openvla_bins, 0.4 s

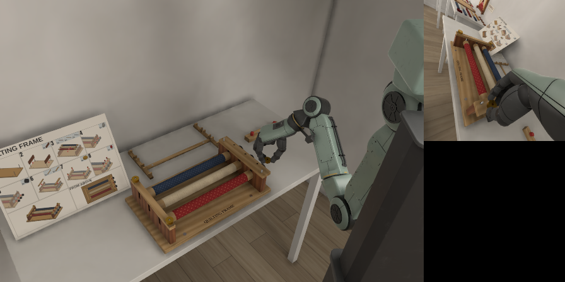R 203 62 1339, -5 77 64, -98 -15 10, 14, tips 20 38 148, 31 71 150, 8 70 149, -13 51 68. Base. Camera 1871, 4 -77 -63

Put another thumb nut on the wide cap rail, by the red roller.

118 141 128 128 125 126 0 128 128 128 128 128 128 128 128 128 128 128 128 128 128 128
